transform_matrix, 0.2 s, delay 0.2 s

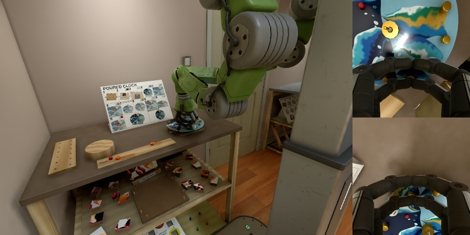R 546 23 890, 9 -13 -99, -81 -59 0, 0, tips 18 -5 129, 18 5 129, -18 5 130, -18 -5 130. L 399 115 890, 9 -13 -99, -81 -59 0, 0, tips 18 8 129, 18 -7 129, -18 -7 130, -18 7 129. Base. Camera -230 537 1211, 81 -47 -34, -51 -86 -5
right matrix: 0.584 -0.806 0.092 0.546 -0.796 -0.591 -0.128 0.023 0.157 0.001 -0.988 0.890; gripper: 0.000; thumb: 0.018 -0.005 0.129; index: 0.018 0.005 0.129; middle: -0.018 0.005 0.130; ring: -0.018 -0.005 0.130
left matrix: 0.581 -0.809 0.089 0.399 -0.799 -0.588 -0.125 0.115 0.154 0.002 -0.988 0.890; gripper: 0.000; thumb: 0.018 0.008 0.129; index: 0.018 -0.007 0.129; middle: -0.018 -0.007 0.130; ring: -0.018 0.007 0.129
base: 0.000 0.000 0.000

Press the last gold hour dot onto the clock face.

right matrix: 0.584 -0.806 0.094 0.545 -0.796 -0.591 -0.126 0.022 0.157 -0.001 -0.988 0.879; thumb: 0.018 -0.008 0.129; index: 0.018 0.007 0.129; middle: -0.018 0.005 0.129; ring: -0.018 -0.004 0.129
left matrix: 0.581 -0.809 0.091 0.397 -0.799 -0.588 -0.126 0.114 0.155 0.000 -0.988 0.864; thumb: 0.018 -0.004 0.120; index: 0.018 0.012 0.115; middle: -0.018 0.012 0.115; ring: -0.018 -0.012 0.115
